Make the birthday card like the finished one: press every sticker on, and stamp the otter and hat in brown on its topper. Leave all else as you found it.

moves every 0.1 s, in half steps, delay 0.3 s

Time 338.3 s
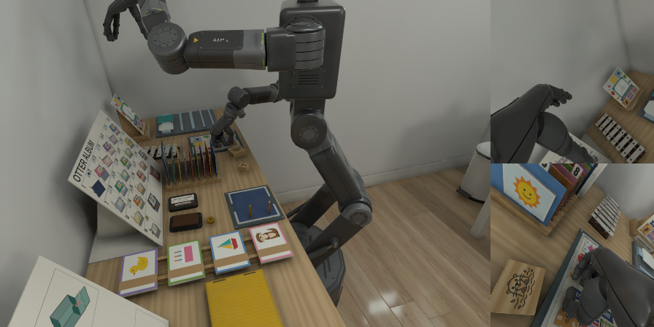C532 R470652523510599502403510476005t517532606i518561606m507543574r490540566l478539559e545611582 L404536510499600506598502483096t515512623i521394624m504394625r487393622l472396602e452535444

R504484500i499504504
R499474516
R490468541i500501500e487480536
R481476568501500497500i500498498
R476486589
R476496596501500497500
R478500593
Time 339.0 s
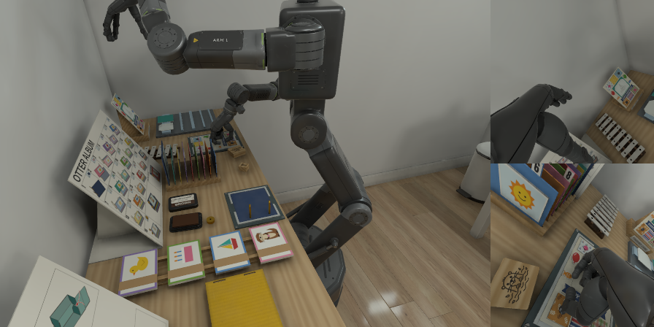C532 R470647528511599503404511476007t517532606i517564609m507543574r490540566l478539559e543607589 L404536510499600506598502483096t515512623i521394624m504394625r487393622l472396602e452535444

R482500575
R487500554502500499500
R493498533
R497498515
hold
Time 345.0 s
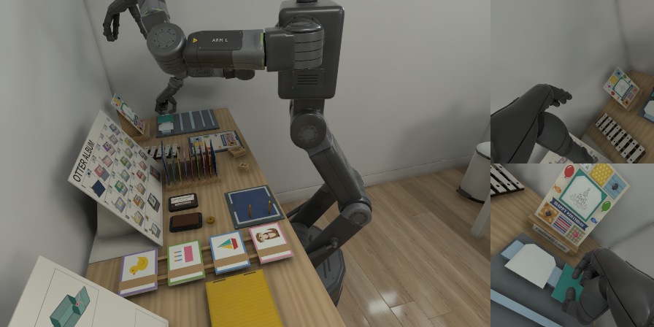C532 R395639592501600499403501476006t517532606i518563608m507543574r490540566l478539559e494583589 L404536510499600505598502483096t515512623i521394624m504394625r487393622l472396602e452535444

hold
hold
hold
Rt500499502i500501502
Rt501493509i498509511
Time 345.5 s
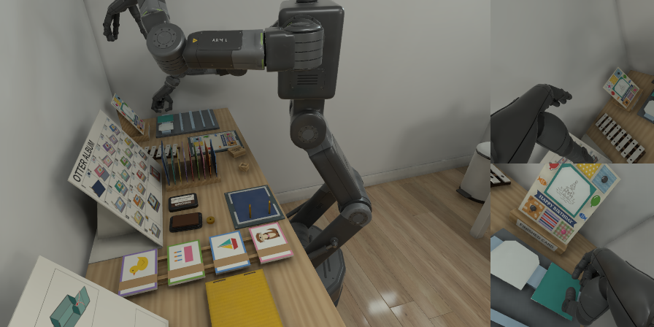C532 R392639595500600500403500476006t517532606i518563608m507543574r490540566l478539559e489579587 L404536510499600505598502483096t515512623i521394624m504394625r487393622l472396602e452535444

Rt501481517i497525517
Rt499465515i498534513
Rt499469508i500528504
Rt498476500i501515499
Rt498489498i500508498
Rt498494499i500504499
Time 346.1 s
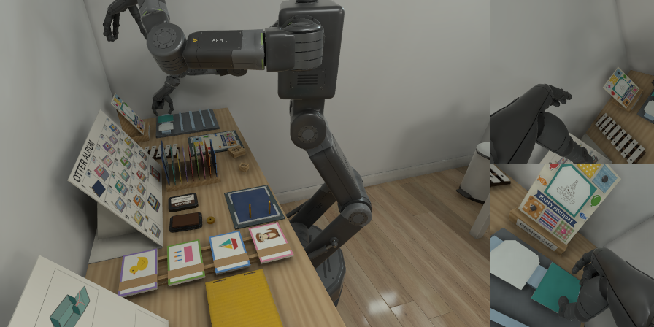C532 R391639595500600500403500476049t518505624i515594626m507543574r490540566l478539559e489579587 L404536510499600505598502483096t515512623i521394624m504394625r487393622l472396602e452535444

hold
hold
R504516495t500505501i500499500
R506532495500502500500i500495501
R506534495t500506501
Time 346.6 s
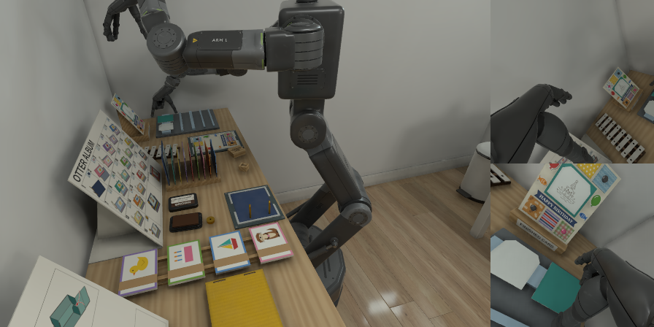C532 R391639595500600500403500476072t515488623i515606624m507543574r490540566l478539559e489579587 L404536510499600505598502483096t515512623i521394624m504394625r487393622l472396602e452535444

R503518496i500494502
R503508496t500507502i500491502m500500499r500501498l501500499
Rt500502500i500497500m499500500r500501500l501500500
R504498498t500504501i500497501m500500499r500500499
Rt500506501i500495501m500500497r500500497l500500498
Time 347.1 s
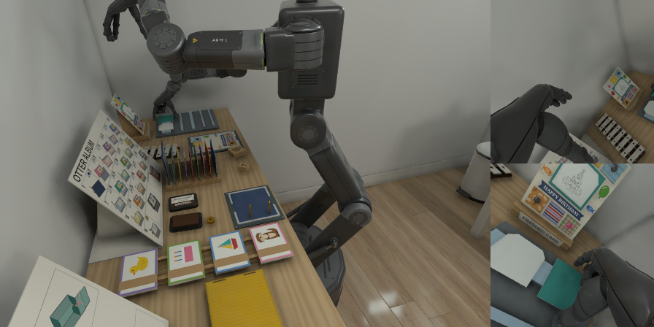C532 R392646595500600500403500477062t515495624i515599625m507543574r490540566l478539559e488580585 L404536510499600505598502483096t515512623i521394624m504394625r487393622l472396602e452535444

Rt500499499i500501499m500500501r500500501l500500501
Rt500497499l500500501
Ri500504499m500500502r500500502
Rt500505501i500495501m500500499r500500499l500500499
Rt500502500i500497500m500501500r500499500l500499500
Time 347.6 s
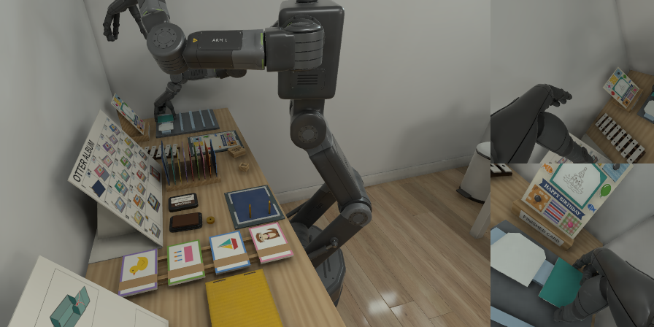C532 R392646595500600500403500477054t515500625i515594626m506543573r490540565l479539559e488580585 L404536510499600505598502483096t515512623i521394624m504394625r487393622l472396602e452535444

Rt500506500i500492500r500500501
Ri500499500m500500501r500500501l500500501
Rt500502500i500498500m500500499r500501499l500501499
Rm500500497r500500497l501501498
R504490498t500502500i500495500m500500497l501500497
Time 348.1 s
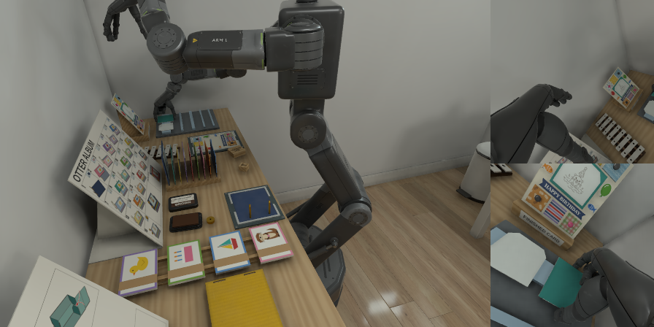C532 R392646595500600500403500477051t515501625i515591626m506544574r490540566l479538560e488580585 L404536510499600505598502483096t515512623i521394624m504394625r487393622l472396602e452535444

R503478496t500503500m500500497r500500497l500500497
R512466489t500504500m500500497r500500497
R529462474t500505500m500500497r500501498l500501498
R553470454i500496500r500501498
R571480433
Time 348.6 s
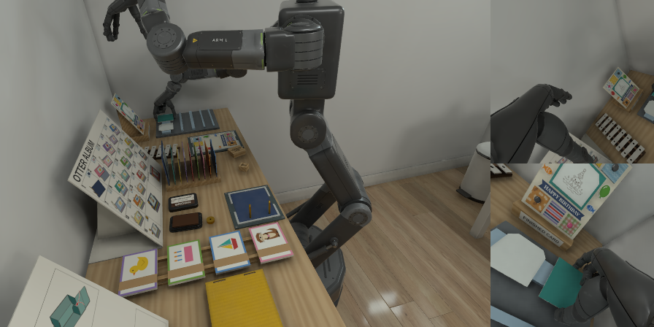C532 R392644594500600500403500477051t515501625i515591625m506544571r490540563l479539556e490581586 L404536510499600505598502483096t515512623i521394624m504394625r487393622l472396602e452535444

R584490423e580542533
R586496419
R585498420
R584498418
R584496418
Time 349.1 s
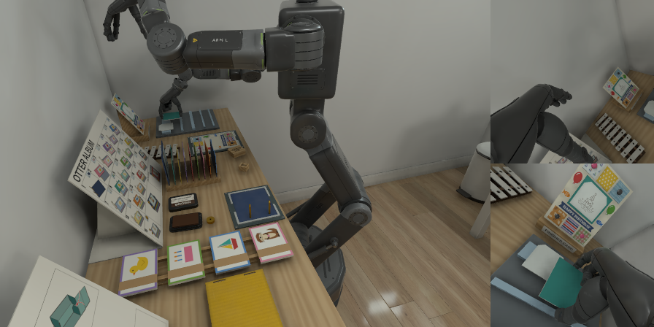C532 R407639581500600501403500477050t515502624i515591625m506544568r490541561l479540555e510592595 L404536510499600505598502482096t515512623i521394624m504394625r487393622l472396602e452535444

R586498419499498498500
R585498422
R585498420
R583498421498498501500
R585500420
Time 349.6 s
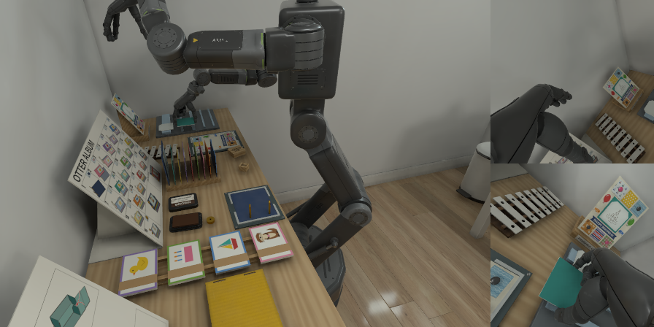C532 R428639561500600500403500477050t515502624i515591625m506544568r490541561l479540555e525599596 L404536510499600505598502483096t515512623i521394624m504394625r487393622l472396602e452535444

R584504423
R577510426
R563518440
R547526455
R529522474
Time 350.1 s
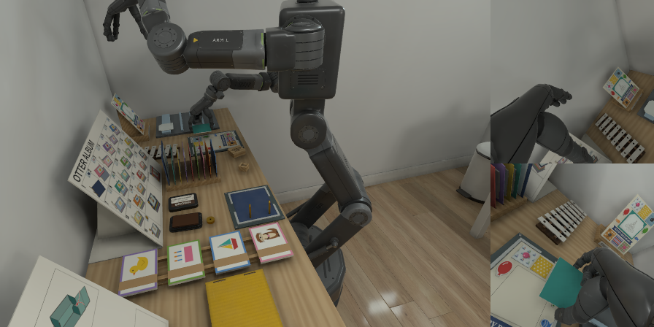C532 R449639542499600500403499476050t515502624i515591625m506544568r490541560l479540555e538605592 L404536510499600505598502483096t515512623i521394624m504394625r487393622l472396602e452535444

R513512486
hold
hold
hold
R503502496517500502500
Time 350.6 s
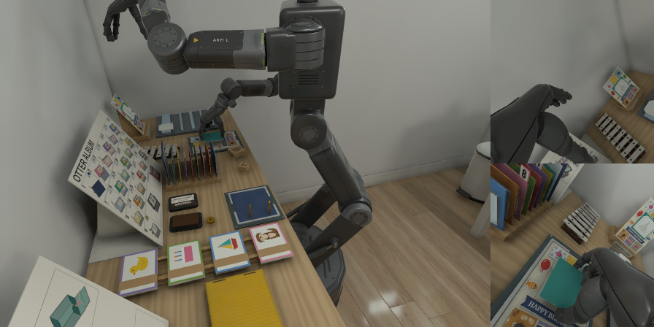C532 R458644534500600499403500476050t515502624i515591625m506544568r490541560l479540555e542608588 L404536510499600505598502483096t515512623i521394624m504394625r487393622l472396602e452535444

R503504492532500506500
R504506487539500509500
R503506489537500510500
R503508492526500507500
R503506496
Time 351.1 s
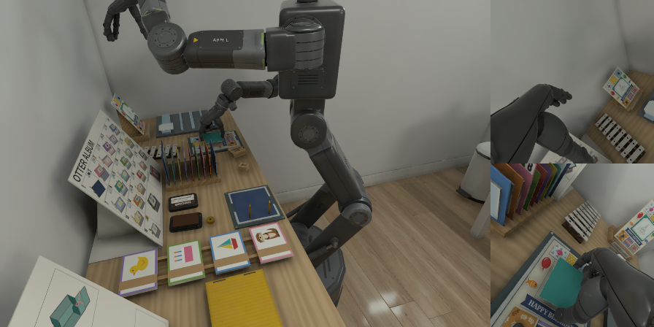C532 R457645534497599513403501476050t515502624i515591625m506544568r490541560l479540555e540610584 L404536510499600505598502483096t515512623i521394624m504394625r487393622l472396602e452535444

R502506499
hold
hold
hold
Rt499503500i500497500
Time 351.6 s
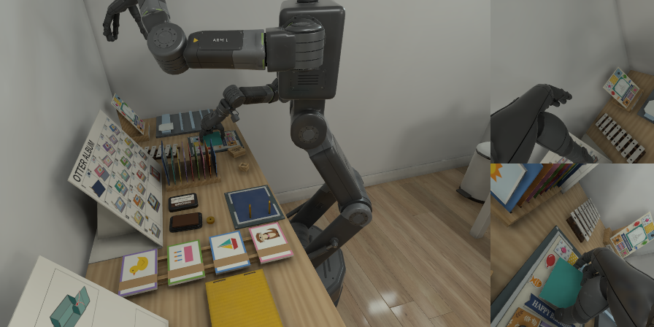C532 R457647533494596527403500476050t515502624i515591625m506544568r490541560l479540555e540611581 L404536510499600506598502483096t515512623i521394624m504394625r487393622l472396602e452535444

Rt500501500i500499500
Rt500499500i500501500
Ri500501500
Rt500498500i500502500
Rt500497500i500503500
Rt500495500i500506500m500500501r500500501l500500501
Rt500497500m500500503r500500502l500500502
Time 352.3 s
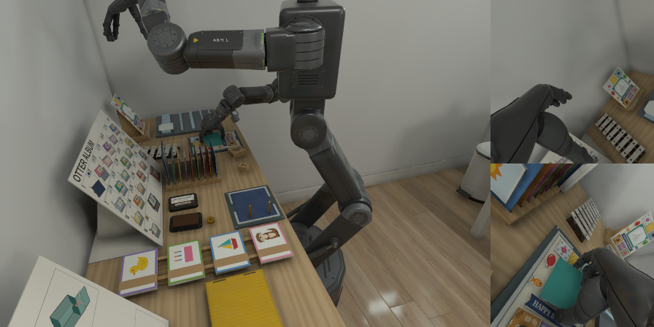C532 R457647533494596527403500476053t515500624i515592625m506544568r490541560l479540555e540611581 L404536510499600506598502483096t515512623i521394624m504394625r487393622l472396602e452535444

Ri500502500m500500504r500500503
Rm500500504l500500502
Rm500500503r500500502l500500502
R502490499r500500502
R504482500
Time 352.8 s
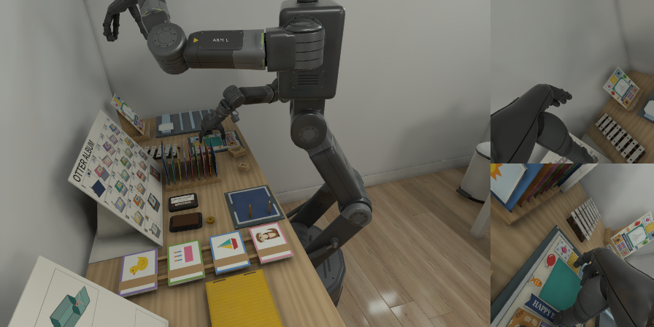C532 R457647533494596527403500476060t515496624i515598625m506544572r490541563l478540557e540611581 L404536510499600506598502483096t515512623i521394624m504394625r487393622l472396602e452535444

R516482505490500494500r500499501l500499501
R530490509482500487500r500499501
R539496514478502484500
R539496514476502485500l501500501
R539494514476502483500
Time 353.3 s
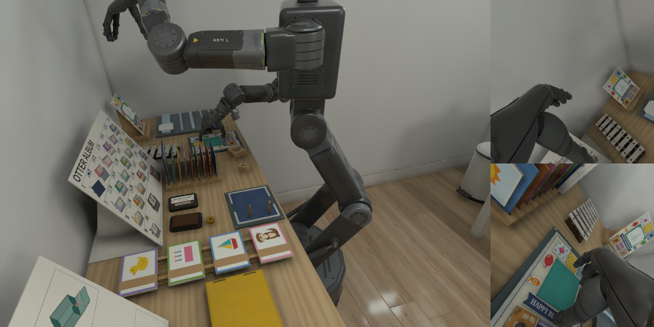C532 R459645534496597523403502476060t515496624i515598625m506544574r491540565l478540559e541610583 L404536510499600506598502483096t515512623i521394624m504394625r487393622l472396602e452535444

R536496513476500485500
R524504508486500490500
R510512502
R501514497
R501512497
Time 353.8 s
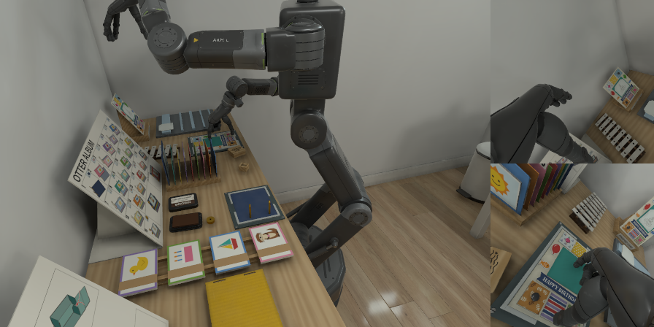C532 R469644537510599503404510476060t515496624i515598625m506544574r491540566l479539560e548606591 L404536510499600506598502483096t515512623i521394624m504394625r487393622l472396602e452535444

hold
hold
hold
hold
R502492499i501501500
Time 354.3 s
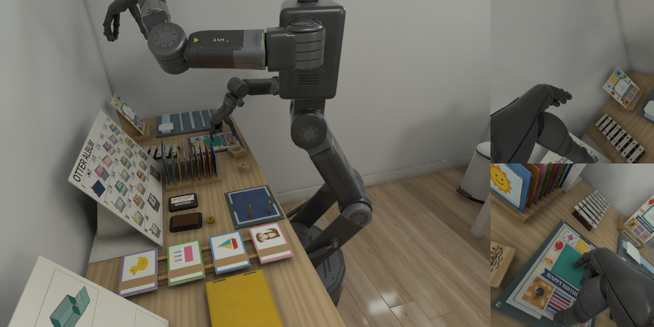C532 R469646537509600502404510475059t515496624i514597625m506544574r491540566l479539560e549606591 L404536510499600506598502483096t515512623i521394624m504394625r487393622l472396602e452535444

R502478499
R499476498
hold
hold
hold
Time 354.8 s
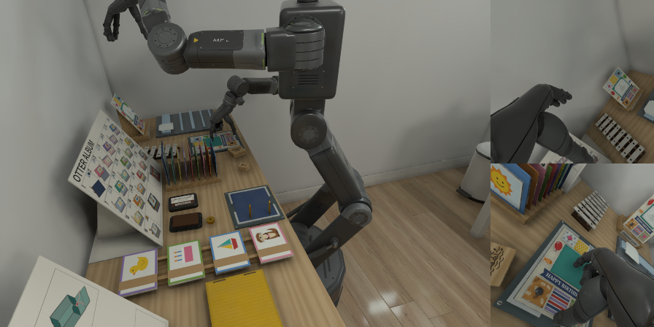C532 R469643537510599502404511476060t515496624i515598625m506544574r491540566l479539560e548606591 L404536510499600505598502483096t515512623i521394624m504394625r487393622l472396602e452535444

R495482503t500504500i500496500
R483468507t500504501i500496501
R452470520499502503500t500506501i500494501m500500498r499501498l500500498
R424486535t500502500i500498500m500500501r499500500l500499500
R402496546499500503500t500504500i500496500m500500499r500500499l500500499
R394496548498500505500m500500498r500500498l500500498
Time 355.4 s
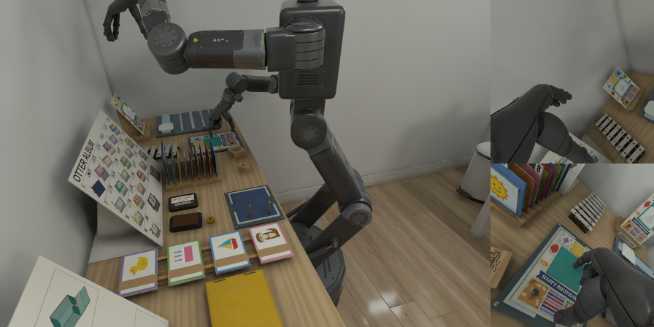C532 R467640538510599502404511475055t515499625i515594626m506544574r490540566l479539560e543606592 L404536510499600505598502483096t515512623i521394624m504394625r487393622l472396602e452535444

R393496549499502507500t500499500i500501500m500500501r500500501l500500501
R392496552499502507500l500500501
R392498552499502507500m500500502
R393498549499502507500
R394498548499502507500
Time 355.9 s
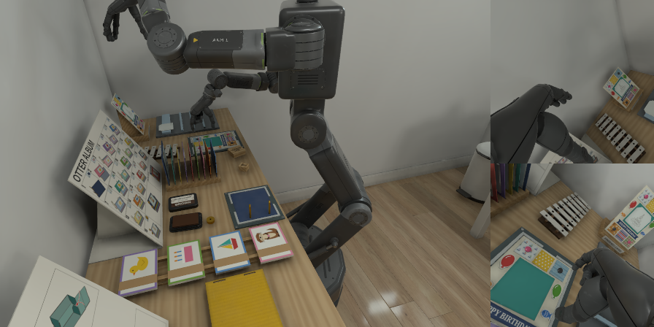C532 R441639550507600501403507477050t515502625i515591626m506543573r490540565l479539559e527602592 L404536510499600505598502483096t515512623i521394624m504394625r487393622l472396602e452535444

R394498551499502507500
R397498549
R404498545501500506500
R421496534
R445498524
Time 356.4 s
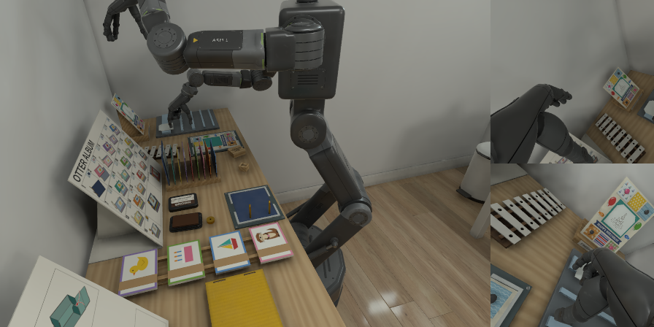C532 R414639563503600500403503478052t515501625i515592626m506544574r490540566l478539559e509597588 L404536510499600505598502483096t515512623i521394624m504394625r487393622l472396602e452535444

R472496512
R491498505
hold
hold
hold
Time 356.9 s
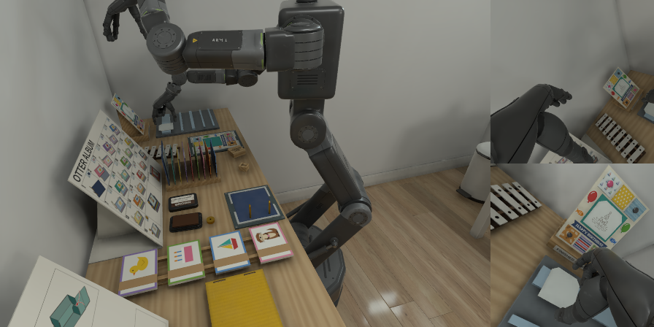C532 R398639570501600500403501477052t515501625i515592626m506544574r490540566l478539559e499591585 L404536510499600505598502483096t515512623i521394624m504394625r487393622l472396602e452535444

R502516495
R502534495500498500500
R504536495
R503522496
R503510496
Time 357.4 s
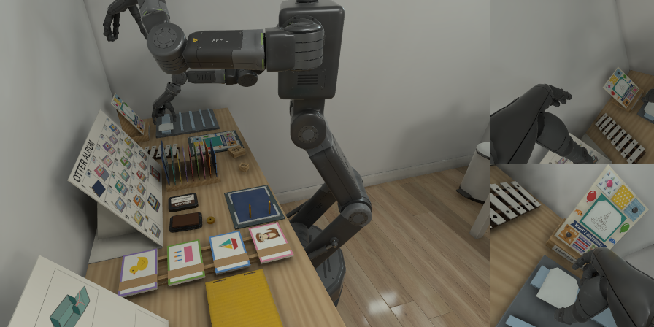C532 R398641570500600500403500478052t515501625i515592626m506544574r490540566l478539559e499592584 L404536510499600505598502483096t515512623i521394624m504394625r487393622l472396602e452535444

hold
R502498499
hold
hold
hold
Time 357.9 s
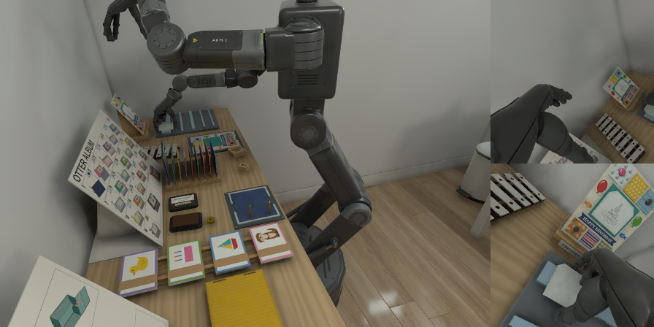C532 R398646570500600500403500477052t515501625i515592626m506544574r490540566l478539559e499593583 L404536510499600505598502483096t515512623i521394624m504394625r487393622l472396602e452535444

Rt500504500i500496500
Rt500509500i500490500
Rt500510500i500489500
Rt500499500i499500500
Rt500501500i500498500m500500498r500500498l500500499
Rt500502500m500500497r500500497l501500497
R501490497m500500497
R503478496t500504500i500497500m500500497r500500497
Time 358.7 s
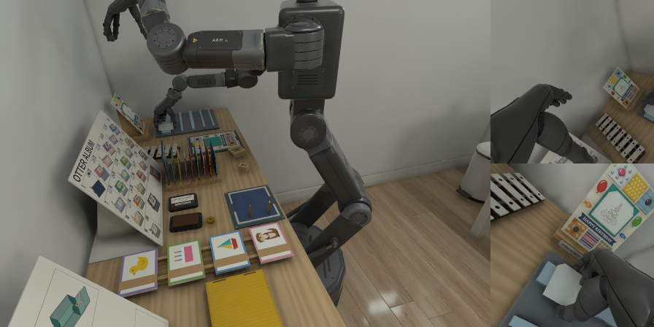C532 R398646570500600500403500477045t515505625i515587626m506544574r490540566l478539559e499593583 L404536510499600505598502483096t515512623i521394624m504394625r487393622l472396602e452535444

R515466490m500500497r500501498l500501498
R538462478r500501498
R564470462i500496500
R586482448m500500499
R598494437500498500500
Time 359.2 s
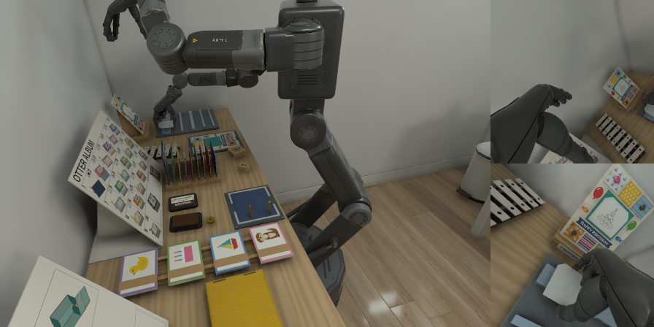C532 R401641568500600500403500477043t515507625i515586626m506544569r490541562l479540555e502593585 L404536510499600505598502482096t515512623i521394624m504394625r487393622l472396602e452535444

R604496435
R600498437
R602498436
R600500437
R603500437
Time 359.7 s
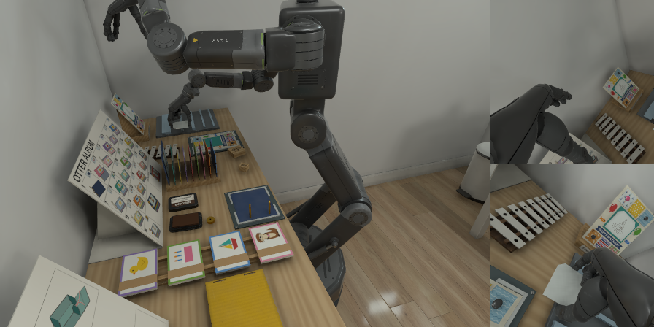C532 R425639554500600500403500476043t515507625i515586625m506544568r490541561l479540555e520602589 L404536510499600506598502483096t515512623i521394624m504394625r487393622l472396602e452535444

R599504439
R594508442
R578516450
R558522463e538508491
R534522478
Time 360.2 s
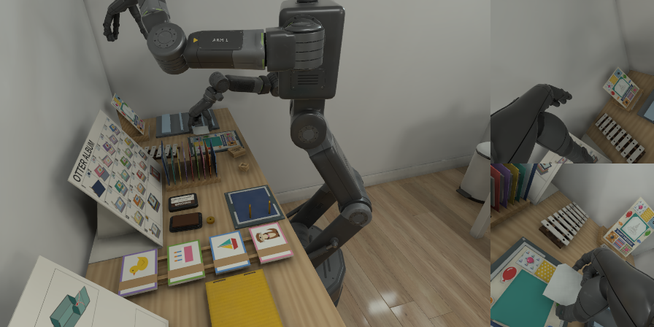C532 R449640539500600500403500476043t515507625i515586625m506544568r490541561l479540555e537607588 L404536510499600505598502483096t515512623i521394624m504394625r487393622l472396602e452535444

R515512490
hold
hold
R502502495514500502500
R503506492528500506500
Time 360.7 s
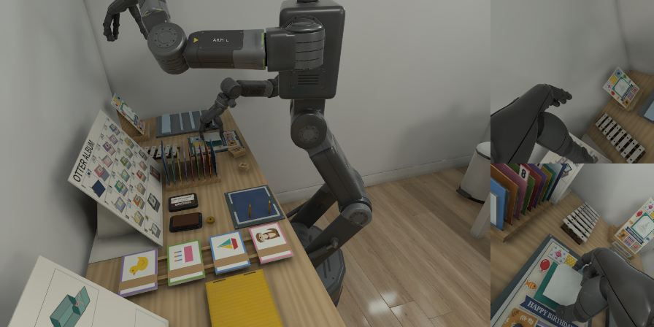C532 R457644534500600500403500476043t515507625i515586625m506544568r490541561l479540555e543608587 L404536510499600505598502483096t515512623i521394624m504394625r487393622l472396602e452535444

R502508487536500508500
R502506490534500509500
R501506493523500506500
R501508497
R502506499
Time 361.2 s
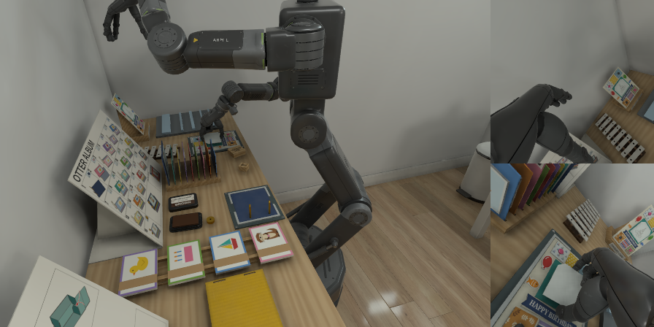C532 R457645533496598521403501476043t515507625i515586625m506544568r490541561l479540555e541611581 L404536510499600505598502483096t515512623i521394624m504394625r487393622l472396602e452535444

R502504499
hold
hold
Rt500503500i500498500
Rt500501500i500499500
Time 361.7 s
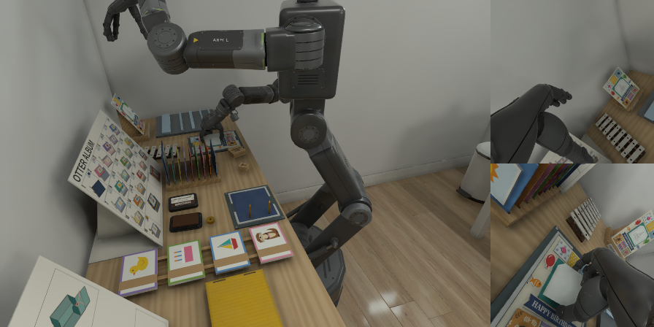C532 R457647533494597525403501476043t515506625i514585625m506544568r490541561l479540555e541612580 L404536510499600506598502483096t515512623i521394624m504394625r487393622l472396602e452535444

Rt500499500i500501500
Rt500499500
Rt500498500i500502500
Rt500497500i500503500
Rt500497500i500505500
Rt500498500
Rt501500500i501504500
Rt500501500
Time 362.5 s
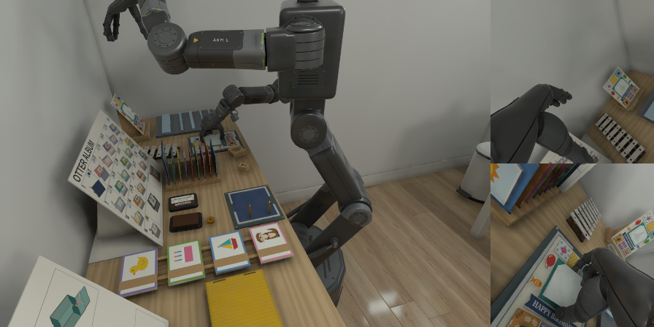C532 R457647533495597525403501476048t515503625i514589625m506544568r490541561l479540555e541612580 L404536510499600506598502483096t515512623i521394624m504394625r487393622l472396602e452535444

R502496499
R502488499
R504482500499500498500i500501500m500500501r500500501l500500501
R521482505488500490500t500499500m500500503r500500502l500500502
R539486514476500483500i500499500m500500505l500499503
R552492518468502478500t500498500i500499500r500500502
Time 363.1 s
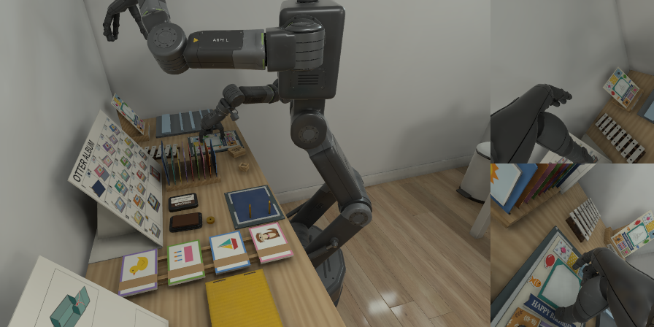C532 R458645533495597525403501476050t515503625i515593625m506544568r490541561l478540555e541612580 L404536510499600506598502483096t515512623i521394624m504394625r487393622l472396602e452535444

R549494517468502478500m500500503r500500502l501499502
R532502510479502486500r500500502
R513510504r500500502
R504516498l500500501
R501512497
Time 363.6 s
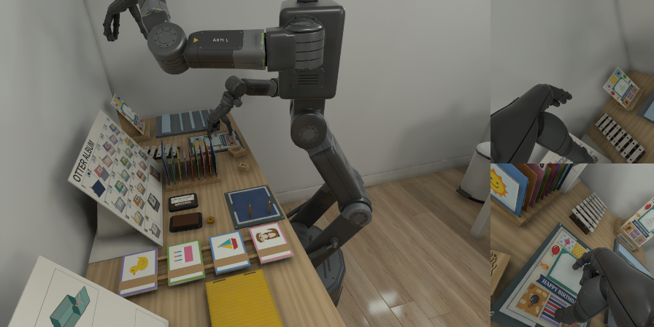C532 R468644536510599503403510476051t515501625i515592625m506543574r490540565l479539559e547608588 L404536510499600505598502483096t515512623i521394624m504394625r487393622l472396602e452535444

R503510496i500501500
hold
Ri501502500
hold
R502508499
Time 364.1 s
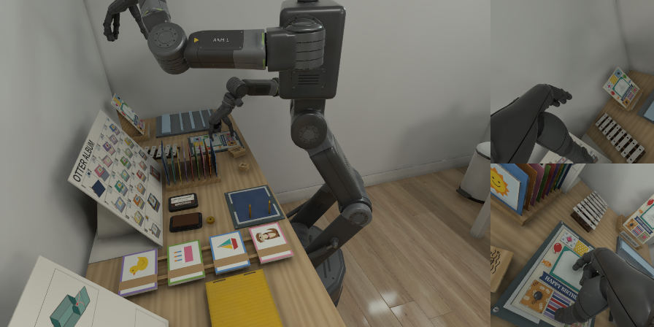C532 R468646536509600502403509476051t515501625i514591625m506544574r490540566l479539560e549608588 L404536510499600506598502483096t515512623i521394624m504394625r487393622l472396602e452535444

R502500499i502503500
R502484499
R502478499
Ri500499500
R502494499i499499500
hold
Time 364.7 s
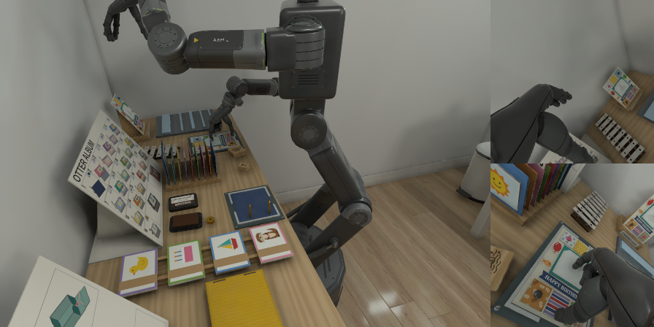C532 R468643536510599502403510476052t515501625i516594625m506544574r490540566l479539560e548608589 L404536510499600505598502483096t515512623i521394624m504394625r487393622l472396602e452535444

hold
R504482491500494500500t500503500i500495500
R510468484500486500500
R517470473499466503500t500503500i500495500
R524484463499448503500t500503500
R524492460499436503500t501500500i500498500
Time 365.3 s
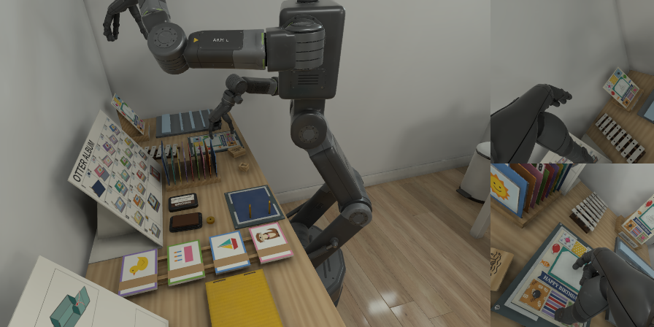C532 R469641535510599503404511474049t515503625i515590625m506544574r490540566l479539560e546607589 L404536510499600505598502483096t515512623i521394624m504394625r487393622l472396602e452535444

R522496464497434504500t500503500i500495500m500500499r500500499l500500498
R520498469496434502500t500501500i500499500m500500501r500500501l501500500
R520498469496434502500t500502500i500498500m500500501r499500500
R518498470496434502500t500501500i500502500r500500501l500500501
R518498470495434503500i500502500
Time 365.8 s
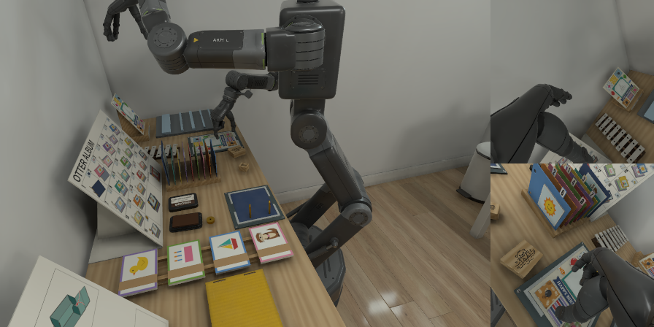C532 R474638527506600506427508432043t515506625i515584625m506544574r490540565l479539559e540602597 L404536510499600505598502483096t515512623i521394624m504394625r487393622l472396602e452535444

R518498470494434501500
R519498472496434500500
R519498472496434500500
R520496469496434500500
R521496467496434500500
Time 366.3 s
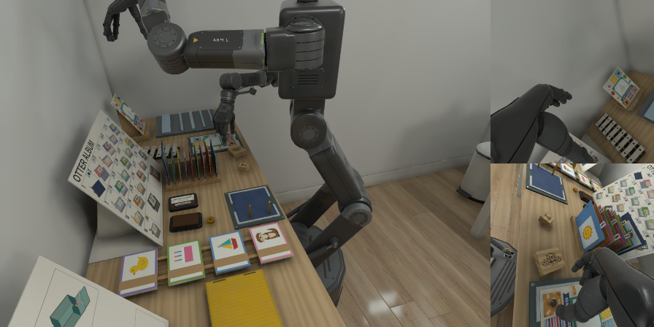C532 R478638520501600504476505403043t515507625i515586625m506544575r490540566l479539560e530597600 L404536510499600505598502483096t515512623i521394624m504394625r487393622l472396602e452535444

R522498464496434500500
R524498463497438499500
R524498463497446499500
R515498476499468498500
R508498489499488498500
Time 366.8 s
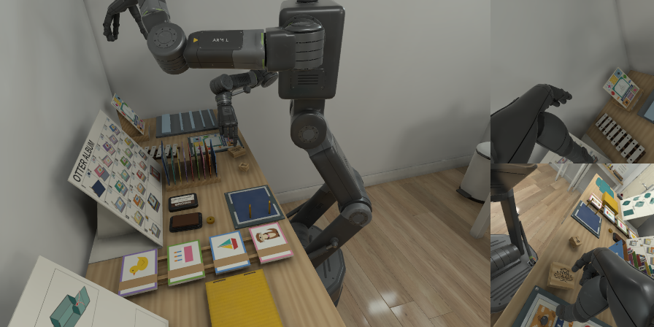C532 R483638512500600501533501405043t515507625i515586625m506544575r490540566l479539560e517597593 L404536510499600505598502483096t515512623i521394624m504394625r487393622l472396602e452535444

R502498499500498500500
hold
hold
hold
R499528494500500500500
